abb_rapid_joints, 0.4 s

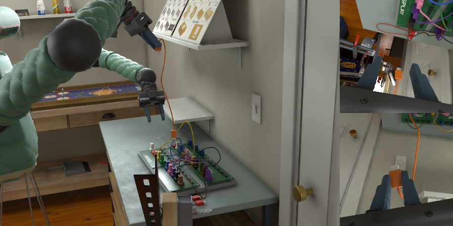R joints 134 57 -97 127 89 -89 53, 633 -232 599, 62 -6 -78, -20 95 -23, 19. L joints 96 41 -99 117 -71 41 154, 664 -53 276, -3 -71 -71, 100 -4 0, 49. Torso joints 774. Base. Camera 262 -1561 745, 28 92 -28, 95 -31 -5
T_ROB_R: MoveAbsJ [133.7,56.7,-97.0,127.3,88.7,-89.2,52.9], vmax, fine, tool0;
T_ROB_R: g_MoveTo 18.8;
T_ROB_L: MoveAbsJ [95.8,40.8,-98.6,117.1,-70.7,41.0,154.5], vmax, fine, tool0;
T_ROB_L: g_MoveTo 48.8;
Set_torso [773.8];
Set_base [0.0,0.0,0.0];

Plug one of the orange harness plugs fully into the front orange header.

T_ROB_R: g_MoveTo 0.0;
